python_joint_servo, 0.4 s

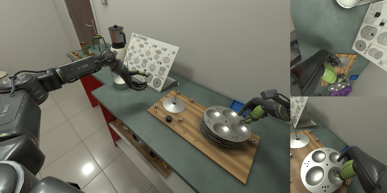R joints 73 64 -68 112 65 -64 57, 517 -238 147, 2 26 -97, 100 -4 1, 17, tips 15 24 125, 15 69 126, 7 44 74, -10 41 66, -22 39 59. L joints 82 55 -82 81 -65 58 -47, 601 209 168, 44 -88 -17, 7 -15 99, 35, tips 15 -22 125, 21 -72 125, 4 -72 125, -12 -72 122, -28 -75 109. Torso joints 430. Base. Camera 101 28 544, 68 25 -68, 34 -94 0
right.servo_j([1.278, 1.113, -1.195, 1.956, 1.126, -1.120, 0.994])
right.gripper.move(0.017)
right.move_thumb(0.015, 0.024, 0.125)
right.move_index(0.015, 0.069, 0.126)
right.move_middle(0.007, 0.044, 0.074)
right.move_ring(-0.010, 0.041, 0.066)
right.move_little(-0.022, 0.039, 0.059)
left.servo_j([1.433, 0.963, -1.433, 1.419, -1.133, 1.010, -0.815])
left.gripper.move(0.035)
left.move_thumb(0.015, -0.022, 0.125)
left.move_index(0.021, -0.072, 0.125)
left.move_middle(0.004, -0.072, 0.125)
left.move_ring(-0.012, -0.072, 0.122)
left.move_little(-0.028, -0.075, 0.109)
torso.move(0.430)
base.move(0.000, 0.000, 0.000)

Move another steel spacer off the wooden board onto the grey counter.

right.servo_j([1.335, 0.835, -1.238, 1.979, 0.933, -1.313, 1.371])
right.move_index(0.015, 0.068, 0.126)
right.move_middle(0.007, 0.043, 0.073)
right.move_little(-0.021, 0.040, 0.059)
left.servo_j([1.432, 0.964, -1.433, 1.420, -1.133, 1.008, -0.816])
left.move_thumb(0.015, -0.021, 0.125)
left.move_little(-0.027, -0.074, 0.109)
